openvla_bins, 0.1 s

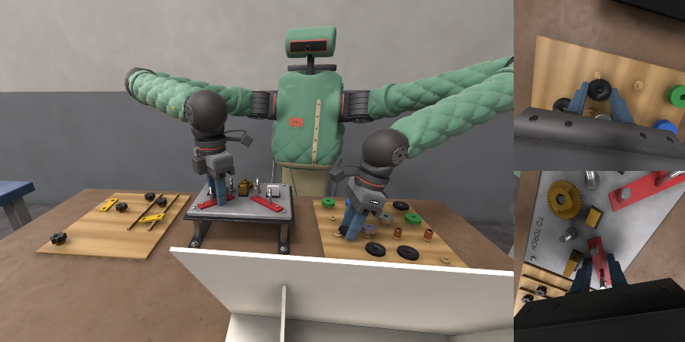R -95 64 597, 5 91 40, 58 30 -76, 28. L 222 141 591, -23 91 36, 8 -35 93, 38. Camera 376, -1 -92 -38

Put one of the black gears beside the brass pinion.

128 120 124 128 128 128 65 128 120 124 128 128 128 65
